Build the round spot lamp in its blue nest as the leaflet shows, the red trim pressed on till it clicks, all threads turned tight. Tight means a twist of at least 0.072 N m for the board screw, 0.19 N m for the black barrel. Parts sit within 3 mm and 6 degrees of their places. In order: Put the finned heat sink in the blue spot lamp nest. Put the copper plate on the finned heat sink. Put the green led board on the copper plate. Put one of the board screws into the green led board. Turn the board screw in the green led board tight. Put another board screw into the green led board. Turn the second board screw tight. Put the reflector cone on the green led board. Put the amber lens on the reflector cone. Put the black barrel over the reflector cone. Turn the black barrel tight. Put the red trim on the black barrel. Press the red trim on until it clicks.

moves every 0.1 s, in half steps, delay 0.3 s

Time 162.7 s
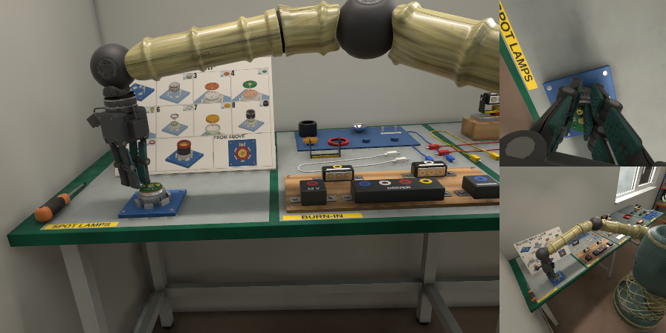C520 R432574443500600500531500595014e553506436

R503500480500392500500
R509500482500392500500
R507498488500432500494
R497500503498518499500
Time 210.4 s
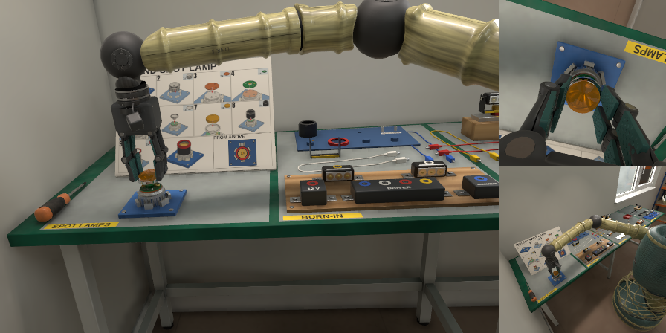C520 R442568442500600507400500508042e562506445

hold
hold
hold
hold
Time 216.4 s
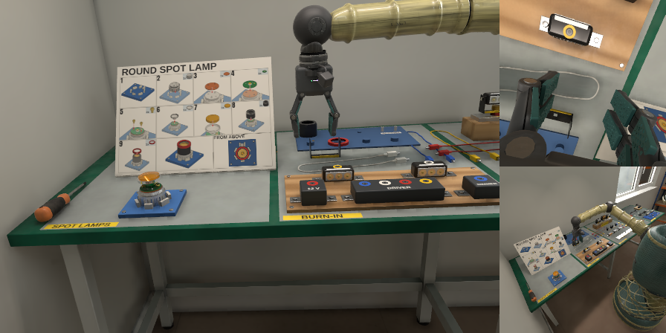C520 R537563483500600499400500507072e658506474

R504500622
R496500623
R492500621
R491502617504500501500
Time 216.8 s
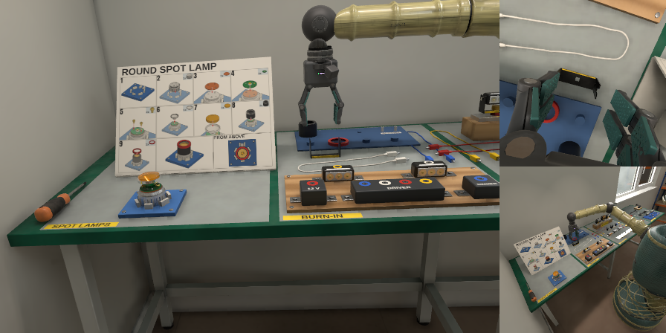C520 R542563512500600498400500507072e658509475

R491504608
R493508596
R492510583
R492518561
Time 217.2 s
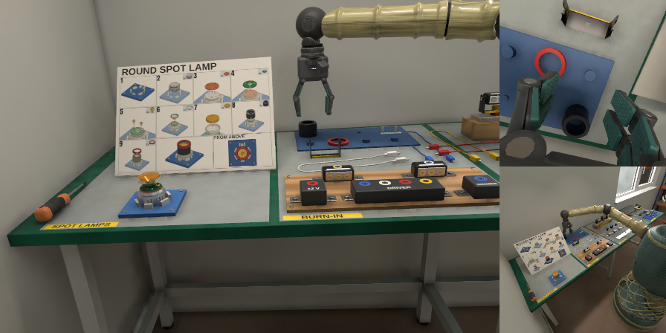C520 R541563534500600499400500507072e647511476

R493524540
R497516520
hold
hold
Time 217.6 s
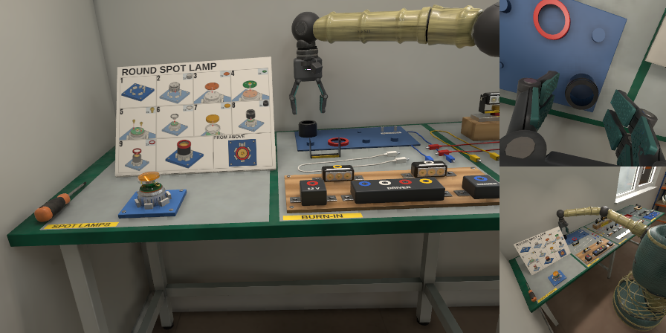C520 R540567548500600499400500507072e637514477

hold
R498500499
hold
R499508497
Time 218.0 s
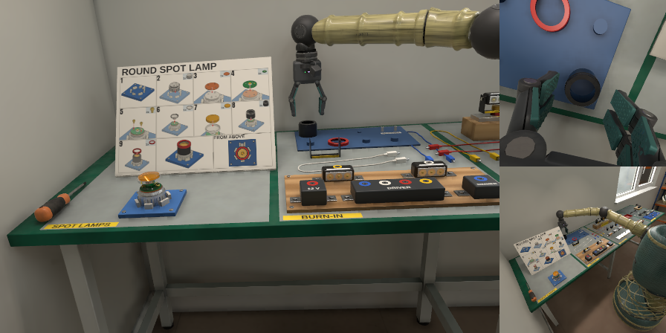C520 R540568549500600500400500507072e637515477

R501524498
R500536500
R500534500
R498526499
R501520498
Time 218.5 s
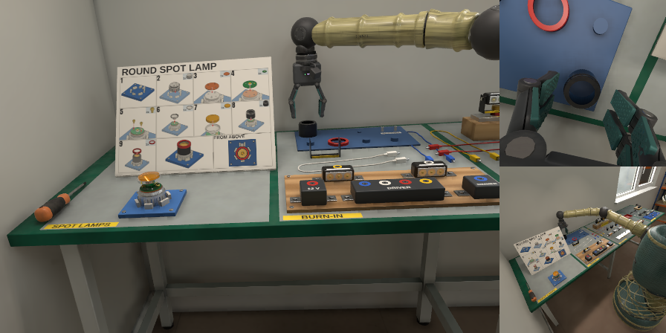C520 R540571549500600500400500507072e637517478

R501518498
R500514500
R498508499
hold
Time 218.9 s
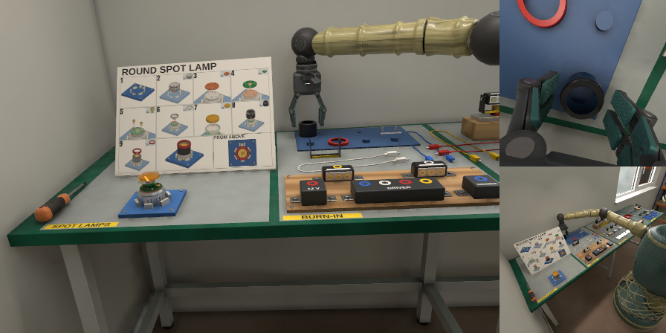C520 R540577549500600500400500507072e638519478

hold
R500498500501500498481
R500500500
hold
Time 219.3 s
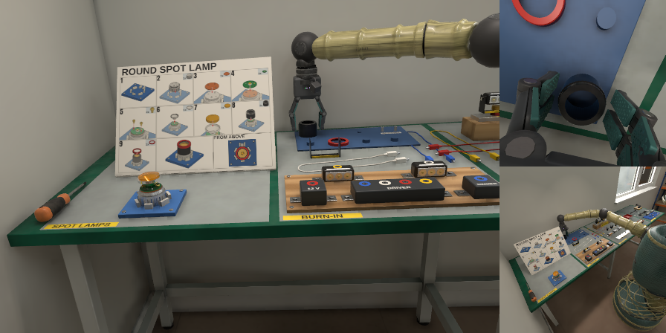C520 R540579549500600500400500507072e638519478

hold
hold
R499500497500500500496
hold
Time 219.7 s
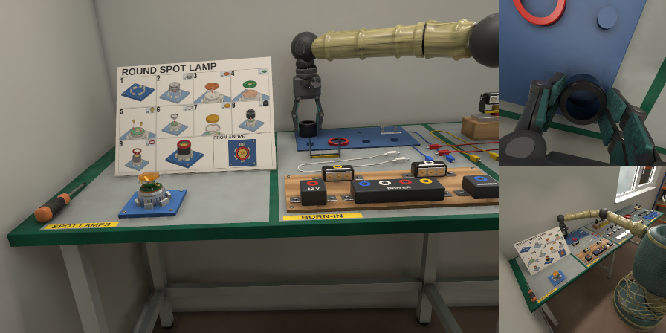C520 R540579549500600500400500507056e637519478

hold
R500500500
R500498500
R500492500
R501480498
R500460494
R501442487
R503430469
R507426447
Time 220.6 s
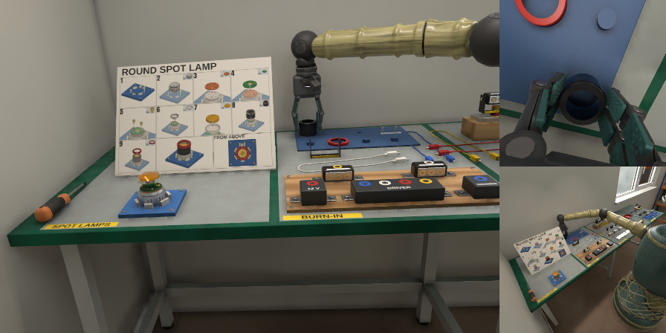C520 R540576549500600500400500507056e638517478

R513442417
R516462392e571482493
R518482381
R518494376
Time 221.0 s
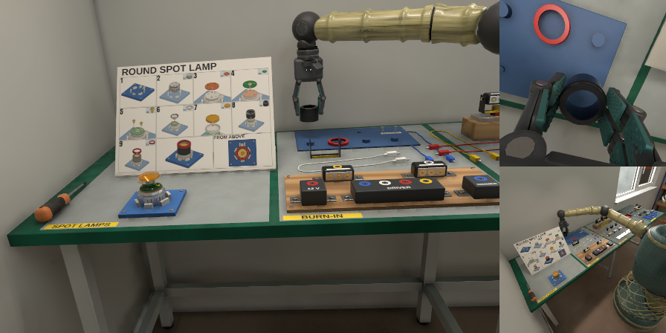C520 R541561540500600501400500507056e646509476

R510498375
R500500373
R477500375
R455500382e478490500
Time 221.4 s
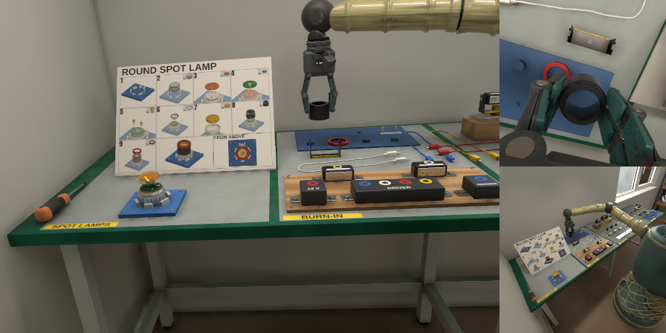C520 R545558514500600502400500507056e660507474

R434500393e449492504
R417500404
R404500416
R396500426
